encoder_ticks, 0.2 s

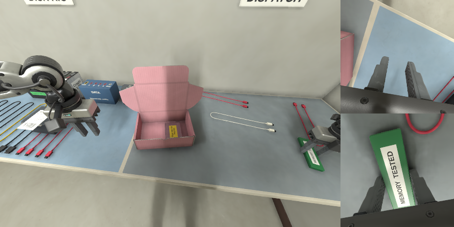R joints 91 80 -120 71 -80 64 10, 365 -586 16, 0 0 -100, -37 -93 0, 43. L joints 104 67 -107 122 -87 84 -121, 367 268 150, 1 0 -100, -8 100 0, 30. Torso joints 456. Base. Head 0 45. Camera 121 0 482, 71 0 -71, 0 -100 0
3085,2962,687,2854,1141,2771,2156,43,3237,2809,833,3437,1055,3004,667,30,456,0,0,2048,2047,2558

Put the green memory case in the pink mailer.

3085,2963,687,2855,1141,2770,2157,37,3237,2809,833,3437,1055,3004,667,30,456,0,0,2048,2046,2558
